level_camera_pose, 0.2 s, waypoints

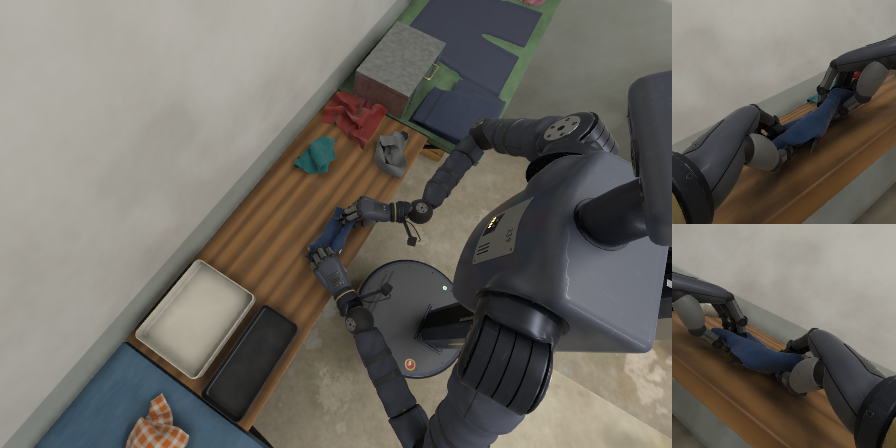R 86 847 346, -69 72 -12, -72 -66 19, 2, tips 14 41 123, 24 59 125, 6 58 125, -10 41 60, -21 40 54. L 32 854 253, -19 73 65, 51 65 -57, 6, tips 16 -40 123, 21 -60 124, 4 -62 125, -12 -58 121, -28 -60 109. Base. Camera 876, 6 92 38, 100 -7 0
R522712336431572488428434519002t500500500i500500500m500500500r500500500l500500500 L508714313481573565551565443006t500500500i500500500m500500500r500500500l500500500 B500500500

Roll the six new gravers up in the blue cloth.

R521712336431572488427434519000t502509496i499494498m499494498r500501498l500501498 L508714313481573565551564443005t500499499i500501500
